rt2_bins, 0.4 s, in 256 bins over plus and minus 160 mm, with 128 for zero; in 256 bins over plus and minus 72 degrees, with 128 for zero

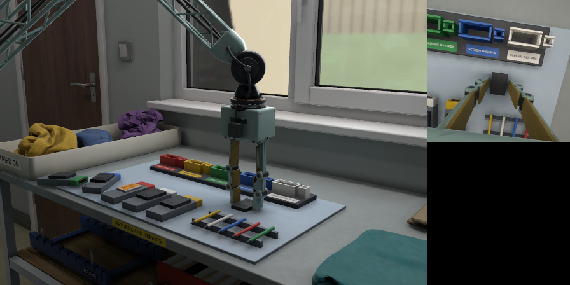R 507 -731 36, 0 0 -100, 0 -100 0, 60. Base. Camera -414 -1410 439, 74 64 -22, 65 -76 0

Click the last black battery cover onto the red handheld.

0 128 128 128 128 128 128 206 128 128 128
